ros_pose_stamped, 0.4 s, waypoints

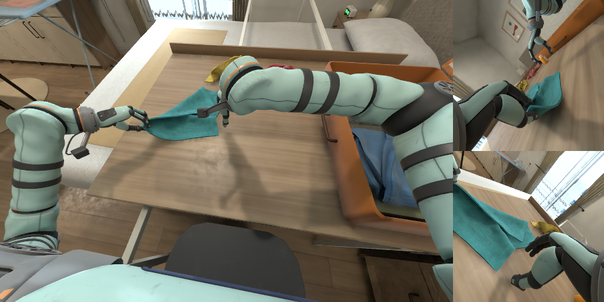R 480 79 90, 2 11 -99, 95 32 5, 49, tips 13 9 104, 18 72 105, 3 71 105. L 426 317 69, 30 -30 -91, -64 64 -42, 1, tips 12 -33 104, 17 -47 105, 4 -46 104. Base. Head 9 49. Camera 166 13 426, 50 10 -86, 15 -99 -3
right_pose: {position: {x: 0.4795, y: 0.0786, z: 0.0904}, orientation: {x: -0.582, y: -0.811, z: -0.048, w: 0.024}}
right_gripper: {position: 0.0495}
right_thumb: {thumb_x: 0.0128, thumb_y: 0.0091, thumb_z: 0.1041}
right_index: {index_x: 0.0179, index_y: 0.0717, index_z: 0.1054}
right_middle: {middle_x: 0.0032, middle_y: 0.0707, middle_z: 0.1054}
left_pose: {position: {x: 0.4261, y: 0.3170, z: 0.0686}, orientation: {x: -0.374, y: 0.902, z: -0.198, w: 0.082}}
left_gripper: {position: 0.0011}
left_thumb: {thumb_x: 0.0121, thumb_y: -0.0326, thumb_z: 0.1037}
left_index: {index_x: 0.0172, index_y: -0.0470, index_z: 0.1051}
left_middle: {middle_x: 0.0041, middle_y: -0.0456, middle_z: 0.1043}
base: {forward: 0.0000, left: 0.0000, turn_left: 0.000}
head: {pan: 0.149, tilt: 0.850}

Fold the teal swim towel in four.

right_pose: {position: {x: 0.4811, y: 0.1184, z: 0.0389}, orientation: {x: -0.614, y: -0.789, z: -0.023, w: -0.017}}
right_gripper: {position: 0.0451}
right_thumb: {thumb_x: 0.0128, thumb_y: 0.0101, thumb_z: 0.1041}
right_index: {index_x: 0.0179, index_y: 0.0684, index_z: 0.1052}
right_middle: {middle_x: 0.0032, middle_y: 0.0677, middle_z: 0.1054}
left_pose: {position: {x: 0.4261, y: 0.3170, z: 0.0687}, orientation: {x: -0.374, y: 0.902, z: -0.199, w: 0.082}}
left_gripper: {position: 0.0000}
left_thumb: {thumb_x: 0.0141, thumb_y: -0.0471, thumb_z: 0.0979}
left_index: {index_x: 0.0167, index_y: -0.0367, index_z: 0.1010}
left_middle: {middle_x: 0.0041, middle_y: -0.0418, middle_z: 0.1024}
base: {forward: -0.0001, left: -0.0001, turn_left: 0.000}
